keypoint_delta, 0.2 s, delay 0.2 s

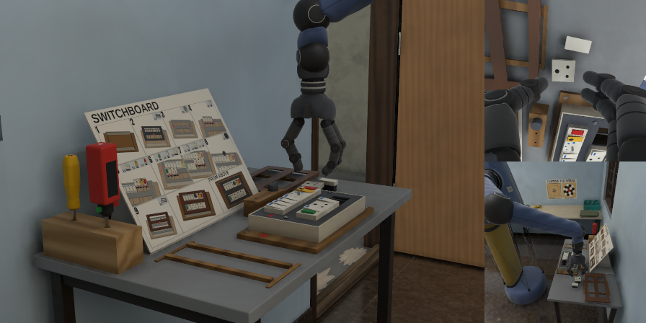R 167 387 1568, 1 100 -1, 91 -1 -42, 53, tips 0 -38 177, 15 37 178, -15 37 178. Camera 467, 0 23 97, 100 2 0

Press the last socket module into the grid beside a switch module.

R500501506495499504503500500t500500500i500500500m500500500
